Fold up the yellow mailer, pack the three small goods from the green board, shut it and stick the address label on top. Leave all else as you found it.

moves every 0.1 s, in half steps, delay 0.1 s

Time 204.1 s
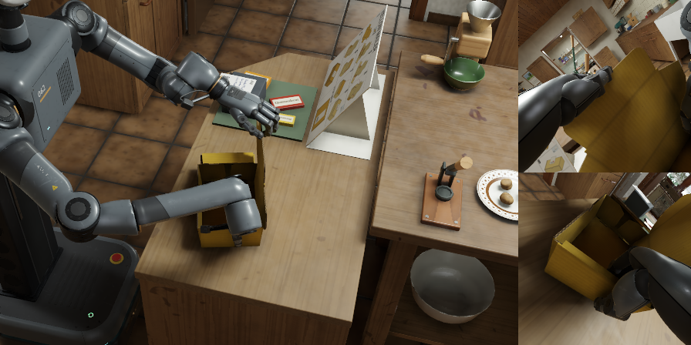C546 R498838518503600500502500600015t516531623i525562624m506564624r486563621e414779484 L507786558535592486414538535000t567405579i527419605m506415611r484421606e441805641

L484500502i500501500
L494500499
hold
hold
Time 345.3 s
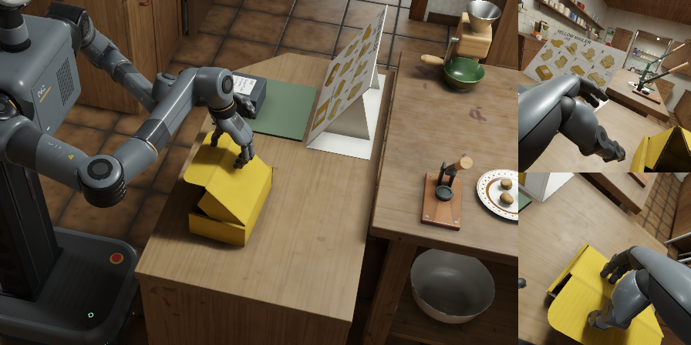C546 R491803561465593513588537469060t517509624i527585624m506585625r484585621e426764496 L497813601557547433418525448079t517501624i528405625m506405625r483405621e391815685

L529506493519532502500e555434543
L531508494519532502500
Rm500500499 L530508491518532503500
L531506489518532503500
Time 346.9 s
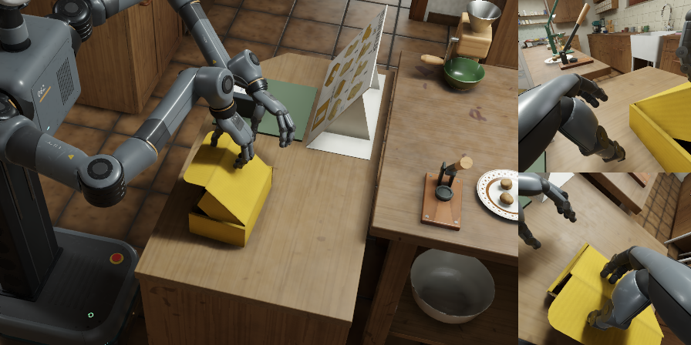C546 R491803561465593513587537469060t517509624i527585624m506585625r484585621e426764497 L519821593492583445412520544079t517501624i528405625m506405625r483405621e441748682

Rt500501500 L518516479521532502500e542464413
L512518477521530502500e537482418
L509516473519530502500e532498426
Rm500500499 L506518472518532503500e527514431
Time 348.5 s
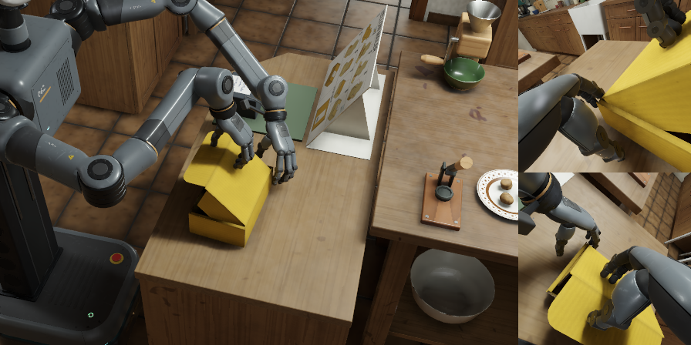C546 R491803561465593513588537469060t517509624i527585624m506585625r484585621e426764496 L519832577471593478439500580079t517501624i528405625m506405625r483405621e456747652

R496506500491500476500 L495500502
R496508500491500475500t500501500 L496500500
R498510499491500475500 L497500501
R501512498492500477500
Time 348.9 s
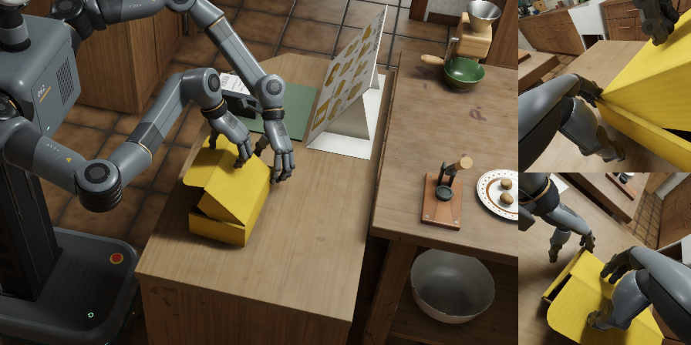C546 R490804561481598507592521467061t517507623i527585624m506585625r484585621e424765493 L517832578471593477439500579079t517501624i528405625m506405625r483405621e456746653

R503514497492500477500 L497500501
R506518496493500480500t500505500
R509518495494500484500 L498500499i500501500
R511518494497500488500t501508500
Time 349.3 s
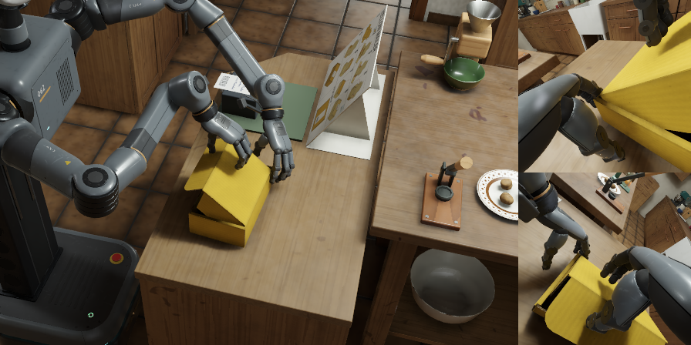C546 R491806561495600502594506467064t517504623i527585624m506585625r484585621e423766491 L517832578471593477439500579080t517501624i528404625m506405625r483405621e456746653

R511520494t501509500 L498502499i500503500
R511522494t502511501
R509522495t502511501
R505522498t502512501e500502500 Li500504500
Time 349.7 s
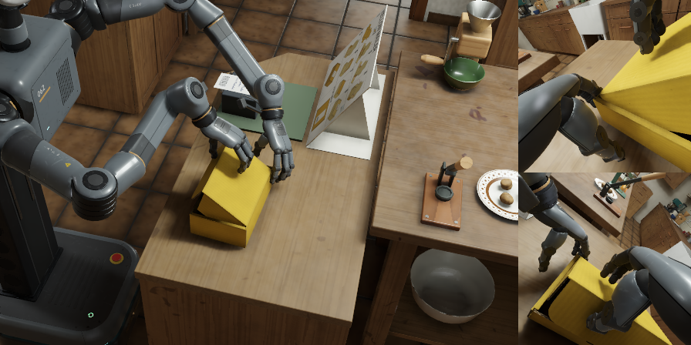C546 R492810561501600500594500467064t516504623i527585624m506585625r484585621e422768491 L517832578471593477439500579080t517501624i528403624m506405625r483405621e456746653

R503524499499502497500
R498524499498502495500t502511500 Li500504501
R496522500496500489500t502511500 Li500505501
R495520502495500487500t502511500
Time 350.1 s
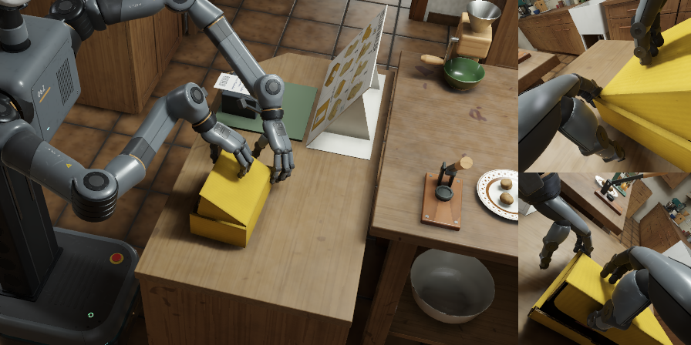C546 R492814561502600500594498467061t516507624i527585624m506585625r484585621e422769491 L517832578471593478439500579080t517501624i528404624m506405625r483405621e456746653

R495518502495500487500
R493520501497502488500
R493520501497502488500t502510500 Li499505501
R493520501496500489500 Li499506501
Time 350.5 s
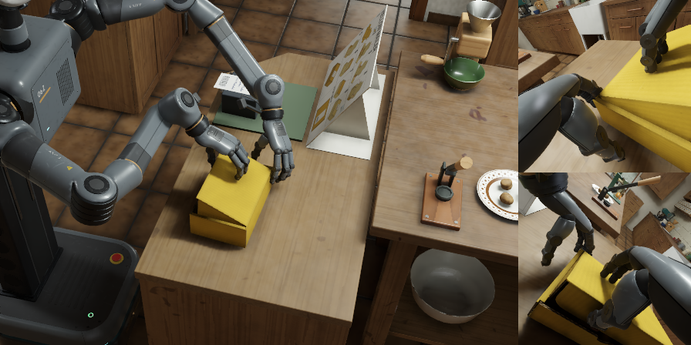C546 R490818561511599496594489467060t516509624i527585625m506586625r484585621e421772490 L517832578471593477439500579080t517501624i528404624m506405625r483405621e456746653

R496514500m500497500
hold
Rt502508500
Rm500495500
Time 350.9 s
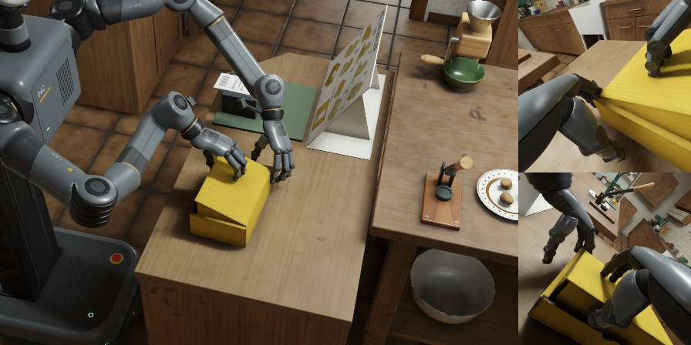C546 R489820562516599494593483468061t517510624i527586624m506588625r484585621e420773490 L517832578471593477439500579080t517501624i528405625m506405625r483405621e456746653

Rt499494500i500499500m500499500
Rt500500501i500499500m500500501
Ri500501500m500501500 Li499506501
Rt500501501i500501500m500501500
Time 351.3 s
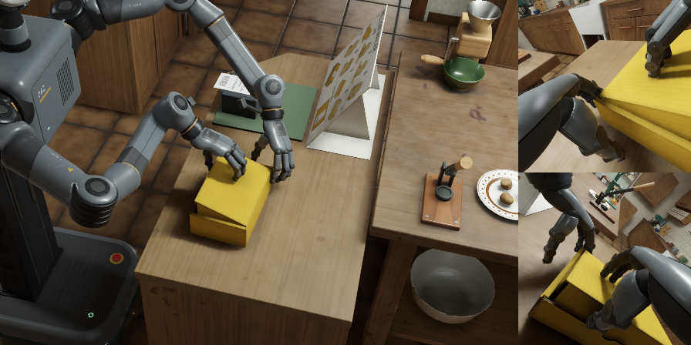C546 R489820562516599494593483467066t516504624i527586624m506588625r484585621e420773490 L517832578471593477439500579079t517501624i528405625m506405625r483405621e456746653

Rt500501501
Rm500499500
Rt500501501i500499500
hold
Li500503500
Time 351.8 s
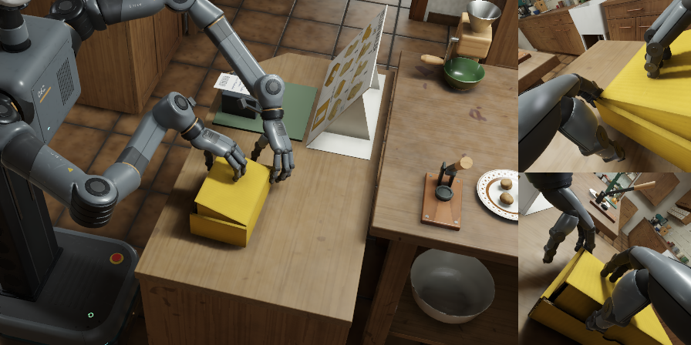C546 R489820562515599495593484467068t516503625i527586624m506589625r484585621e420773490 L517832578471593477439500579079t517501624i528407625m506405625r483405621e456746654

hold
hold
R494510499498500490500 L497500501
R487518501496498485500
R489518500500498500500t498488497 L493498497i500502501
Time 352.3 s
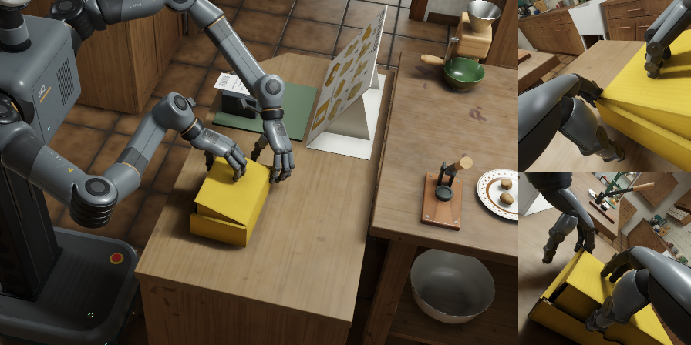C546 R489820562518598494593481467069t515502625i527586624m506589625r484585621e420774490 L517832578471593477439500579079t517501624i528407625m506405625r483405621e456746654

R494516499506500518500 L493496495500500500500
R498520499507500525500t498488497e502496501 L509494499i500501500
R501516498508500523500m500499500 L527490509
R501514498506500518500t500498500 L528472532i500498500e496500514
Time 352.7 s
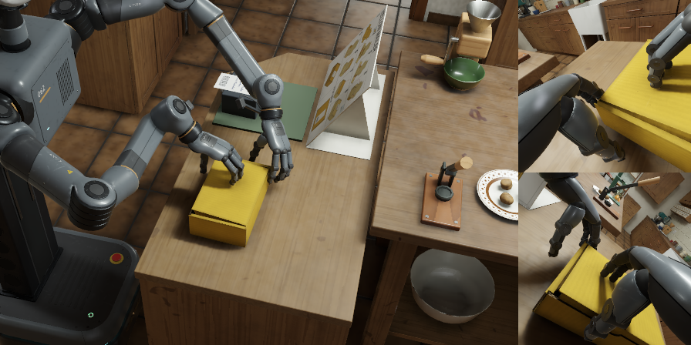C546 R487824562511599496594488468080t514491623i527586624m506589625r484585621e420774490 L517832577471593477439500579078t517501624i528408626m506405625r483405621e455745653

R500516500505502513500m500499500 L520450554i500497500e489486535
R498516499 L507438566e481474550
R498516499 L494438565e474468556
R500504500 L490438563e469468556
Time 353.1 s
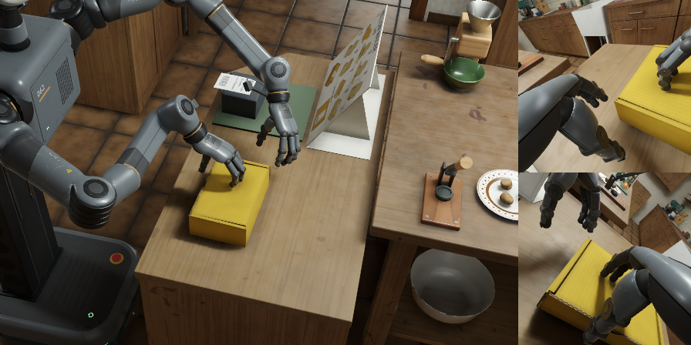C546 R487824562504600500594496467082t514489622i527586624m506590624r484585621e420774490 L520822587471593477439500579079t517501624i528406625m506405625r483405621e453742660

R500488500 L487442555e467470551
R500468500 L491464535e478482532
R500454500 Le493496510
R498468499 L498498499
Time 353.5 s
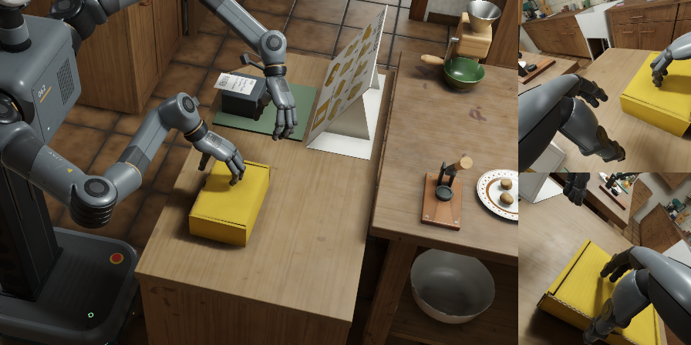C546 R487821562502600500594498467081t514489622i527585624m506589624r484585621e420773490 L518811599471593477439501579079t517501624i528406625m506405625r483405621e447737670

hold
hold
hold
Rt500499500
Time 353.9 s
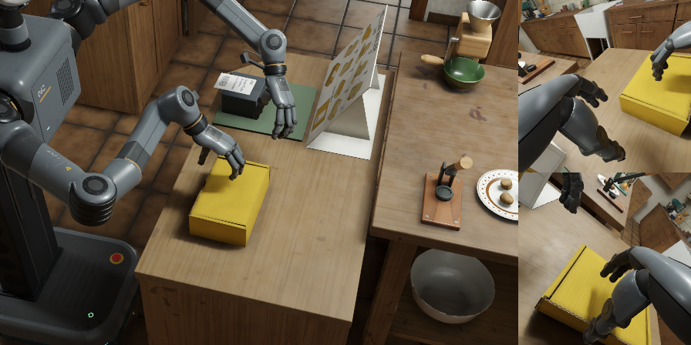C546 R487817562502600500594498467081t514489622i527585624m506589624r484585621e421771490 L518811599471593477439500579079t517501624i528406625m506405625r483405621e447737670

hold
hold
R500498500
hold
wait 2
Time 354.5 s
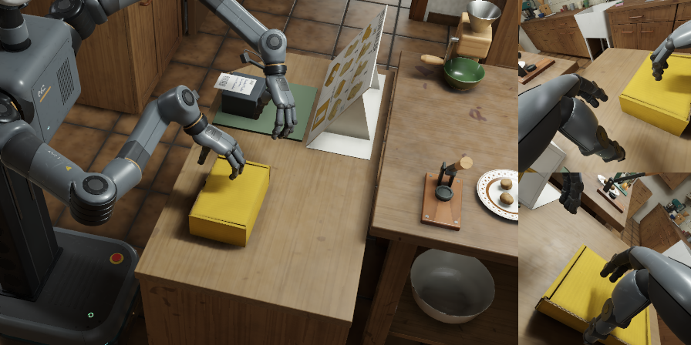C546 R487817562502600500594498467082t514489622i527585624m506589624r484585621e421771490 L518811599471593477439500579079t517501624i528406625m506405625r483405621e447737670

R503498488498490504500t503510501i499494500m500494500r500495500 L475498533493492486500t500497500i500503500m500505500r500505500
R507498475499480508500t503515501i499488500m500489500r501489500 L453496565488486473500t500491500i499509500m500511500r501510500
R504494471501476509500t503515501i499488500m500488500r501488500 L439492581486484468500t500491500i499510500m500512500r501511500
R504492471501476509500t501513500i499488500m500488500r501488499 L440490579485484470500t500491500i499509500m500512500r501511500
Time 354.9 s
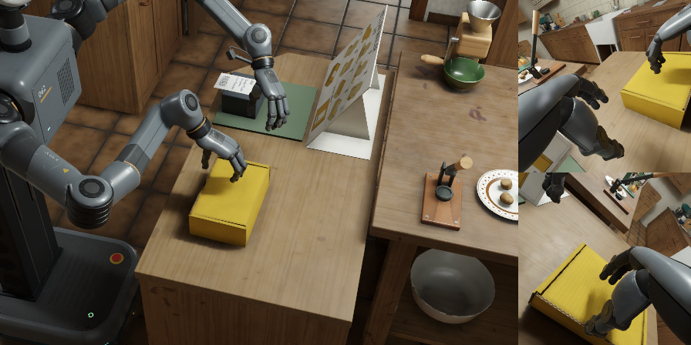C546 R488817558498600499597502476062t516500623i526577625m506581625r485577621e419770487 L512811607485594470435513575067t517495624i527412625m506413625r484413621e439736681

R507496468498476510500t500513500i499488500m500488500r501487499 L442494573485484470500t500492500i499510500m500512500r501512500
R510498467498478510500t500512500i499489500m500488500r501492500 L447496569485484470500t500492500i499510500m500512500r501512500
R507498475501482507500t500512500i500495500m500490500r500495500 L456498562487486475500t500492499i499511499m500505499r500505500
R504498480502486505500t500512500i500497500m500495500r500497500 L465498550491490481500t500491499m500504499r500504500
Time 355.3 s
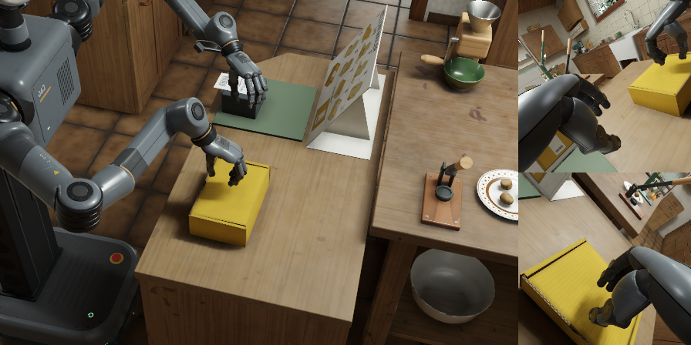C546 R489816552492600498599508493032t517516623i525563625m506566625r486564621e415767482 L501809623511591460432536564043t517486624i526424625m506428625r485427621e415740701

R503498482499486506500t500512500m500497500 L469500541492492483500t500500499i500503500m500502500
R504498480499486506500t500512500 L465502546493490482500t500501500i500501500m500501500
R506498476499482506500t500502499i500497499m500498499 L455502559491486476500t500496500e422484510
R506496472499478508500t500502500i500499500m500499500 L448500569488484471500t500495500e417486506
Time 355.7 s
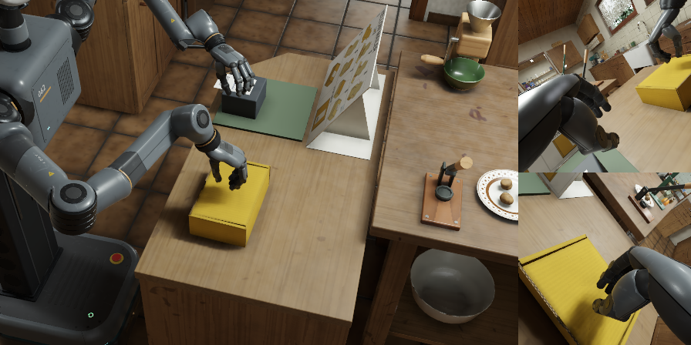C546 R490815549488599497599512503017t517528624i525561625m506562625r486562621e413766479 L494808631524587456433547557036t517482623i526429625m506430624r485429621e400736705

R506494472498478510500t500501500e493482491 L445498572486484468500t500499500e423486502
R508494471498478510500t501506499i500498500m500499500e496480494 L444502574487482468500t500497500i500503500m500502500
R508496471501476509500t500503500i500501500m500501500 L447500573487484468500t500499500i500500501m500499500
R507496468501476509500m500501500 L446502575487484470500t500495499i500502499m500501500
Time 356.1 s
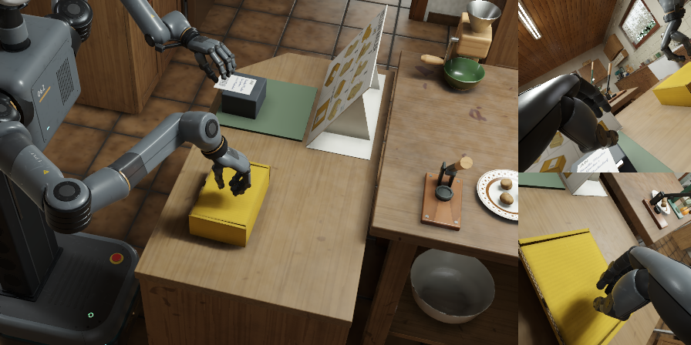C546 R491814542482598493596519522011t517532623i525559624m506560624r486562621e411762477 L482807648551572453441569541030t517478623i526431625m506430624r485429621e382733705

R507496468500478511500 L446500575485484470500t500499500i500499500m500500501
R506496472500478511500 L447502573485486470500
R507496473499476508500 L447510573487486470500e526494500
R508496471499476508500 L461526561488488473500e562506507
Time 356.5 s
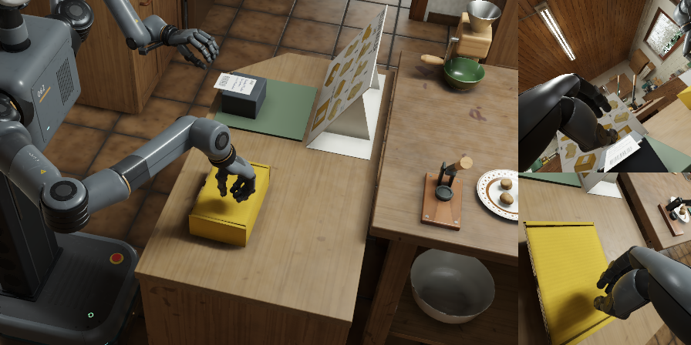C546 R492814535476597490589526538012t517533623i525561625m506561625r486562621e411761476 L470807665572552454455585527029t517476623i526430625m506430625r485430621e376731704

R508498471498478510500 L491558535491492481500e600536515
R508498471500478511500 L518580510494496489500
R508496471500476511500 L529578493
R506496476499480508500 L525556487500500500500
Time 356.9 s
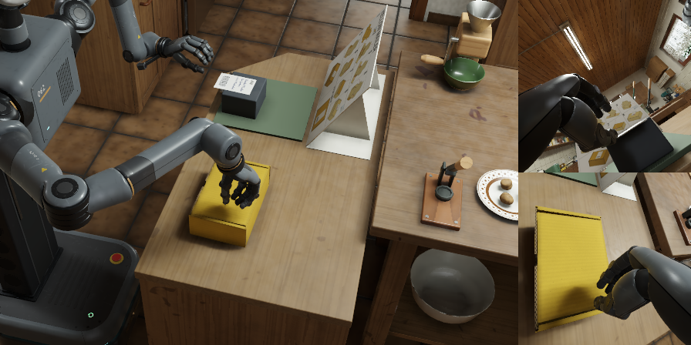C546 R494813528472595485579532553012t517533623i525561625m506561625r486562621e412760477 L469819671580540456465592520030t517476623i526430625m506430625r485430621e394738706

R501498487498490504500 L511526490
R498498495
R498498499500500500500
hold
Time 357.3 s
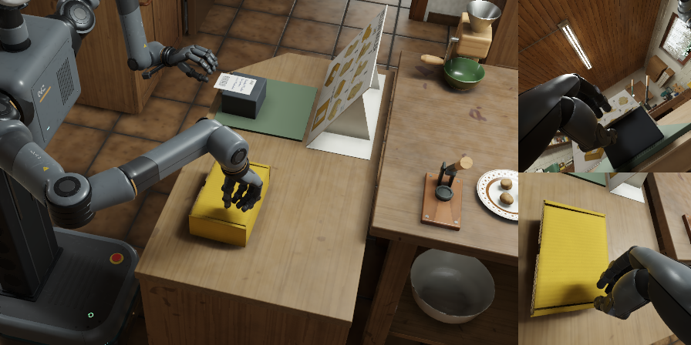C546 R494812526471594482574534558012t517533623i525561625m506561625r486562621e413759478 L472824670580540456465592520030t517476623i526430625m506430625r485430621e402744706

hold
hold
hold
R500502500 L500500500
R500502500 L500502500
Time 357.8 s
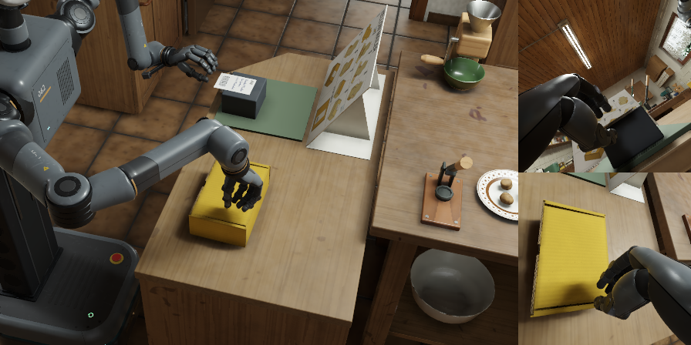C546 R494812526471594482574534558012t517533623i525561625m506561625r486562621e413759478 L472824670580540456465591520030t517476623i526430625m506430625r485430621e402744706

hold
hold
L529498484t500499500i500502500m500503499r500503500
L555498469t500496501i500505500m500505500r500505500
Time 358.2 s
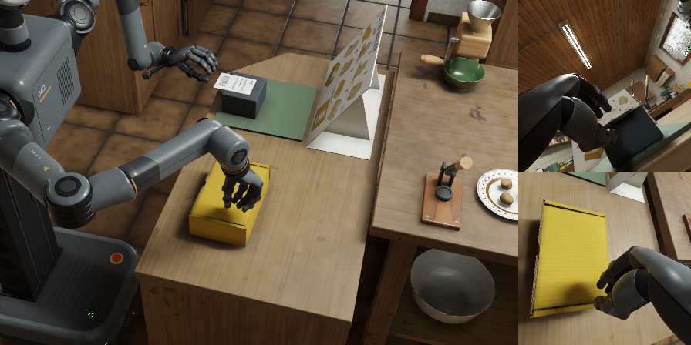C546 R494813526471594482574534558012t517533623i525561625m506561625r486562621e413760479 L472824670580540456465591520030t517476623i526430625m506430625r485430621e402744706

L549500471t500496500m500504500
L531500483t500498500i500502500m500501500
L515498491500500500500t500493498i500504499m500502499
Lt500499500i500501500m500501500
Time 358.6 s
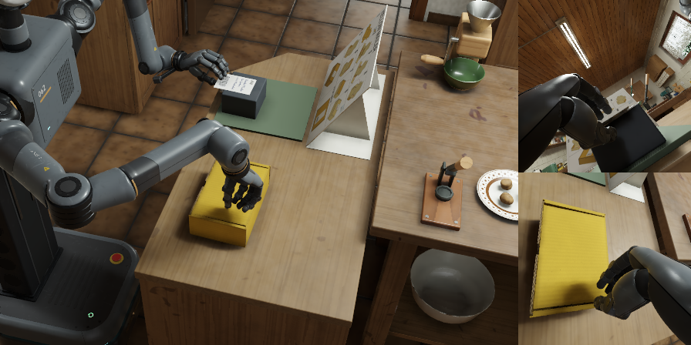C546 R495813526471594482574534558012t517533623i525561625m506561625r486562621e413760479 L482824664580540456465591520022t517473624i525435625m506434625r486434621e406746705

hold
Li500498500
Lt500499500i500503500m500503500r500504500
Lt500495500i500505500m500505500r501506500
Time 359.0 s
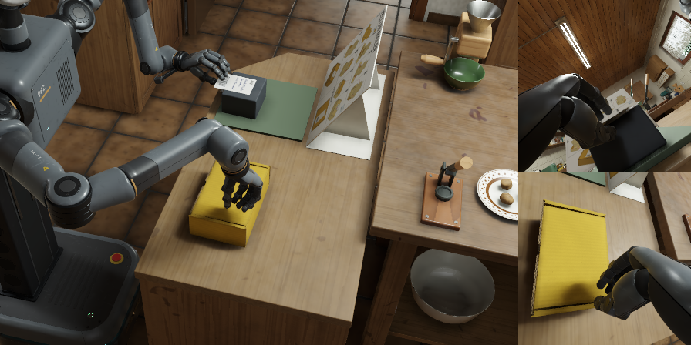C546 R494813526471594482574534558012t517533623i525561625m506561625r486562621e413760479 L482824664580540456465591520019t517471624i525436625m506435625r486434621e407746705

Lm500506500r501506500
Lt500496500i499505500m500506500r501506499
Lt500496500i500505500m500506500r501506499
Lt500496500i499506500m500506500r501506500
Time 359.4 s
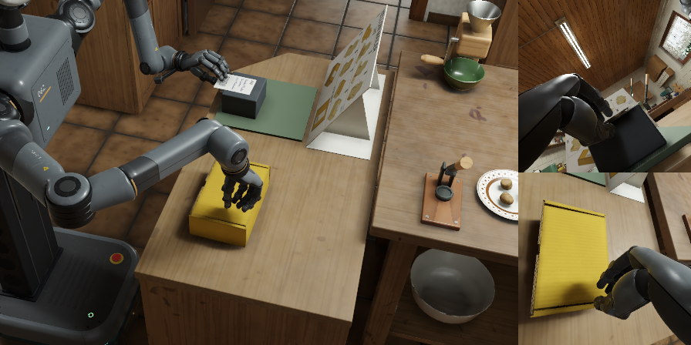C546 R494813526471594482574534558012t517533623i525561625m506561625r486562621e413760479 L482824664580540456465591520009t517467624i525441625m506442625r486441621e407746705

Lt500496500i499506500m500505500
Lt500495500m500500499r500503500
Lt500497500i500501499
L500502500t500496498i500504498m500504498r500505500
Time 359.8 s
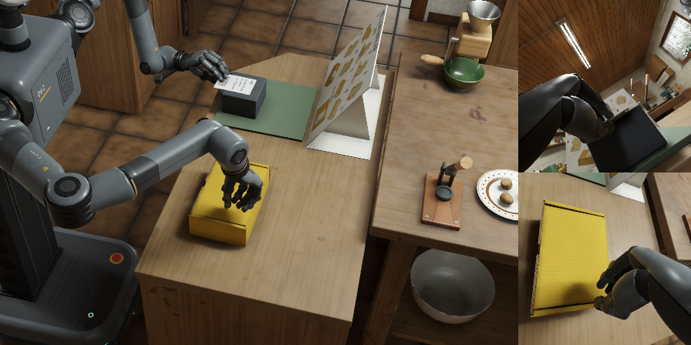C546 R494813526471594482574534558012t517533623i525561625m506561625r486562621e413760479 L482824664580540456465592520001t517463624i524446626m506445626r487447621e407746705

Lt501493497i499507498m500506499r500502499
Lt501490496i499508497r500503499
Lr500503499
Lr500502499
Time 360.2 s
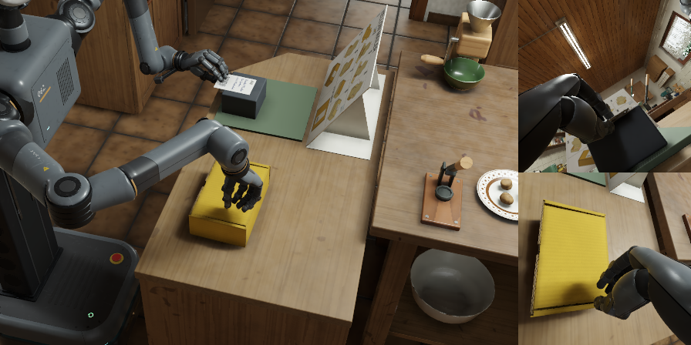C546 R494813526471594482574534558012t517533623i525561625m506561625r486562621e413760479 L482824664580540456465592520000t517463623i524447625m506447625r487448621e407746705

Lr500502499
hold
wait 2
Le489504504
hold
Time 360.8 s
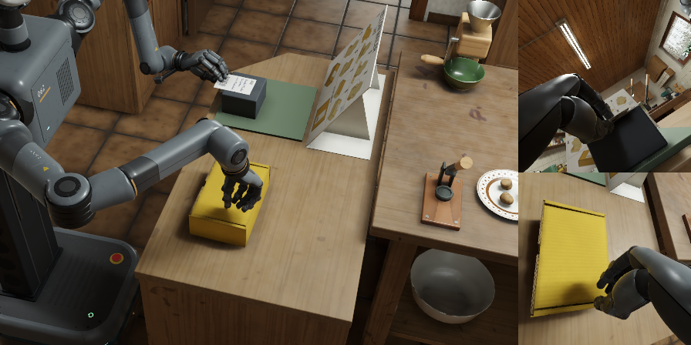C546 R494813526471594482574534558012t517533623i525561625m506561625r486562621e413760479 L482823664580540456465592520000t517462623i524447625m506447625r487449621e407746705

Le489508506
hold
Le489506504
hold
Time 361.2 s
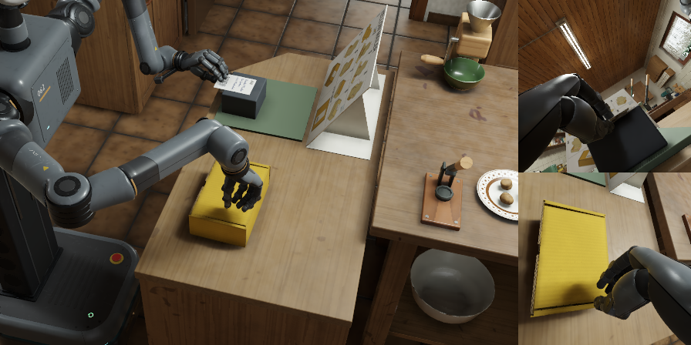C546 R494813526471594482574534558012t517533623i525561625m506561625r486562621e413759479 L482823664580540456465592520000t517462623i524447625m506447625r487449621e404747706

Le489506504
hold
L499504502e489506504
Le485506504
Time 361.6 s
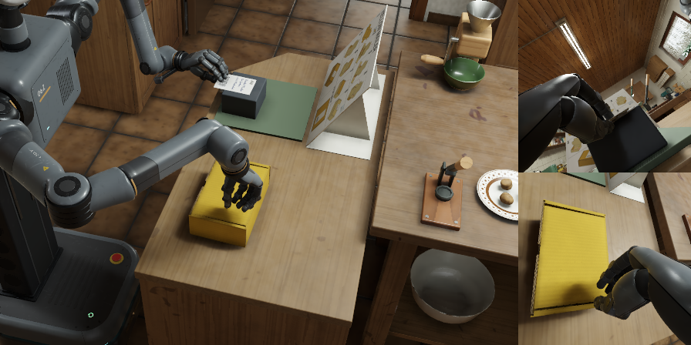C546 R494813526471594482574534558012t517533623i525561625m506561625r486562621e413759479 L482823664580540456465592520000t517462623i524447625m506447625r487449621e402748707

hold
Le492504503
hold
Le482508506
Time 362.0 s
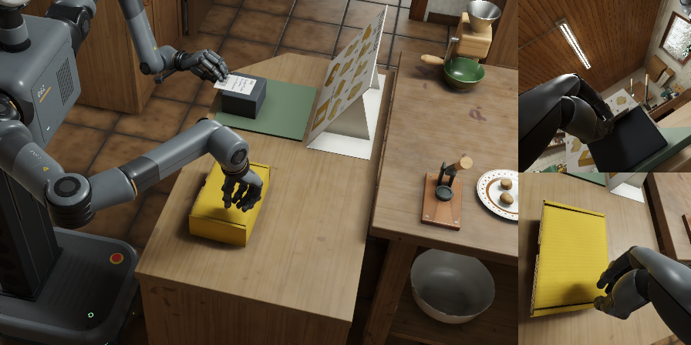C546 R494813526471594482574534558012t517533623i525561625m506561625r486562621e413760479 L482824664580540456465592520000t517462623i524447625m506447625r487449621e400749708

hold
Le482510506
L499502502e480512507
Le475514507
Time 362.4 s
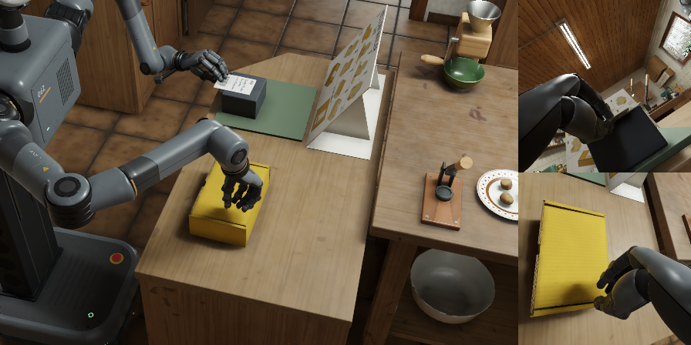C546 R494813526471594482574534558012t517533623i525561625m506561625r486562621e413760479 L482824664580540456465592520000t517462623i524447625m506447625r487449621e397751709

Le468518508
Le464524508
L498502504e462526508
Le451534507
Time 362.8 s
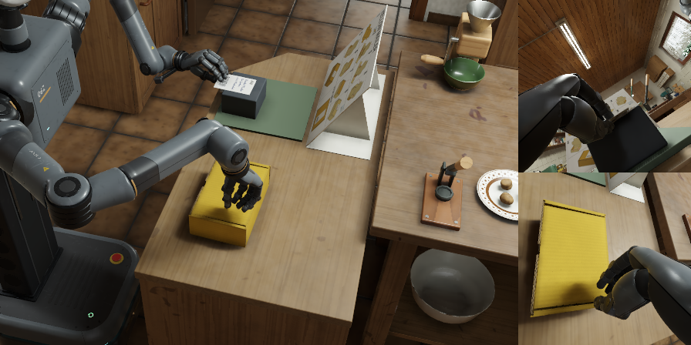C546 R494813526471594482574534558012t517533623i525561625m506561625r486562621e413760479 L482824664580540456465592520000t517462623i524447625m506447625r487449621e391755710

Le445542507
L498502504e440548503
Le434556498
L500500504e438556493
